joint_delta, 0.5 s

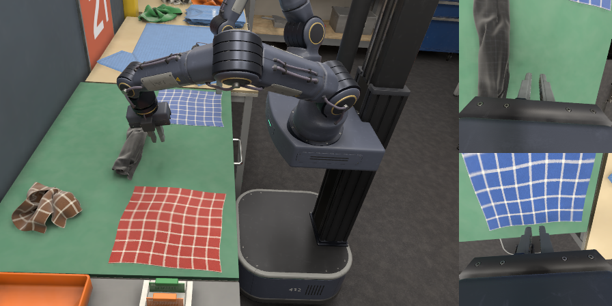R joints -31 34 -23 128 -16 25 26, 344 -149 818, 0 0 -100, 0 -100 0, 14. L joints 23 57 36 81 -38 65 -64, 520 159 811, -17 -26 -95, -98 0 18, 14. Torso joints 475. Base. Camera 367 1029 1443, -6 -79 -61, -100 1 7

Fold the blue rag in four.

R506512501499500488499531 L396498445506504450729531 B500500500
